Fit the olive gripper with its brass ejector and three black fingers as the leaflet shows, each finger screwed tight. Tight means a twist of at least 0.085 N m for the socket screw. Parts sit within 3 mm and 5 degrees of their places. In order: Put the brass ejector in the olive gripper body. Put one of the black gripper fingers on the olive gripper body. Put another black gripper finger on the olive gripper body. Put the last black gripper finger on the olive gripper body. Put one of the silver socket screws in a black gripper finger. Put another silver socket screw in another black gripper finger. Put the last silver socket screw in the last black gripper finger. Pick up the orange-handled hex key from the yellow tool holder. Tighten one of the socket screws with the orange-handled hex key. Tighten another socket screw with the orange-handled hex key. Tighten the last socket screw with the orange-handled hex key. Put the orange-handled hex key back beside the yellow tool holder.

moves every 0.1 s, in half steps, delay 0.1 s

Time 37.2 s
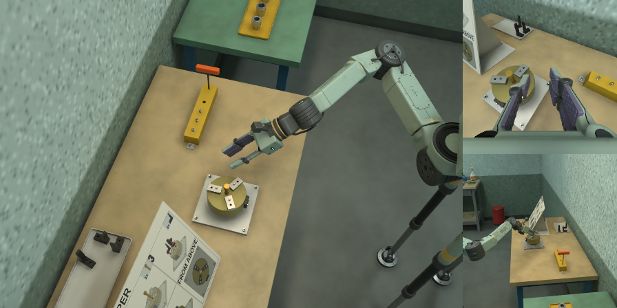C558 R505802441421557475469498595035e621777512

R514504574500464498500
R514504572500464498500
R514506574500462498500
R514506572500462498500
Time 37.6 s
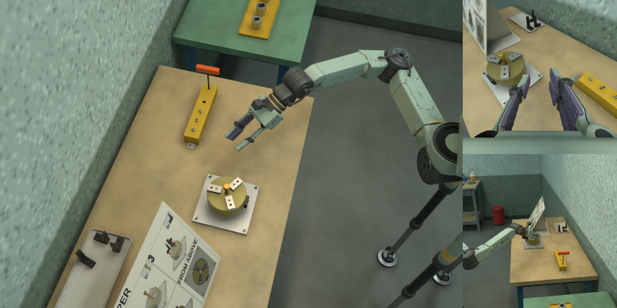C558 R508802457431558455445499584035e632786516

R514506572502462498500
R514506570502462498500
R514506562502466498500
R510508552502472498500
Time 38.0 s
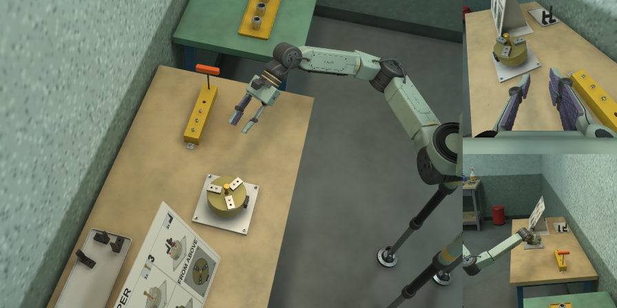C558 R512803472446558439424500566035e630797515

R506514532502482498500
R504518516
R502514504500498500500
R500506500500498500500
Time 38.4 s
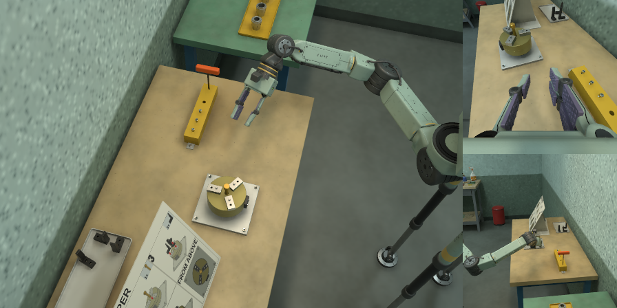C558 R513806478454558433418500557035e626799514

hold
hold
hold
Re514464506
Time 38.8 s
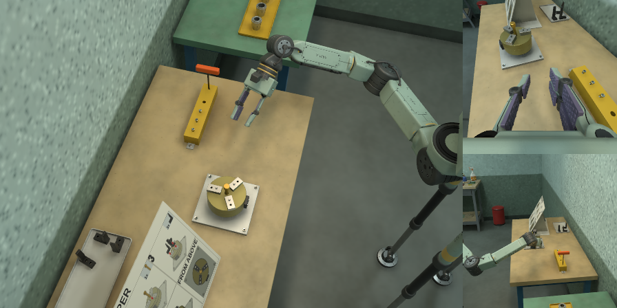C558 R513806478454558433417500556035e626800514

Re518428508
Re522418506
Re518414500
Re512414494
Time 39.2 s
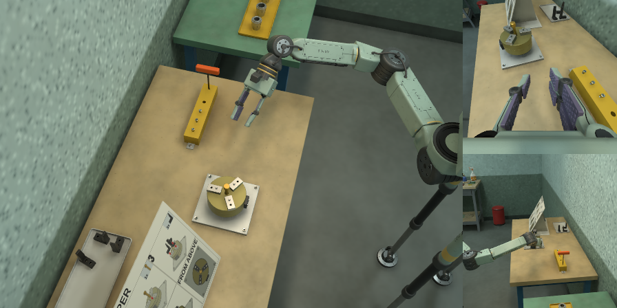C558 R513806478454558433417500556035e629788515

Re508420490
Re504422486
Re500422480
Re496428476
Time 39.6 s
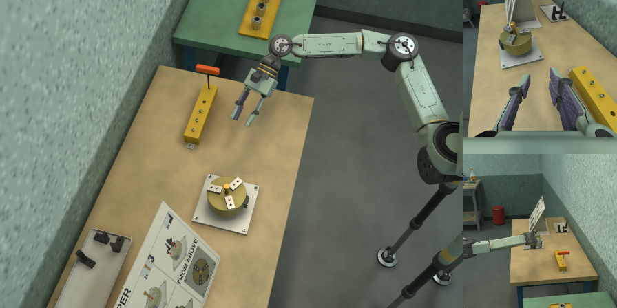C558 R513806478454558433417500556035e631771513

Re492430472
Re488434470
Re484436466
Re482442466
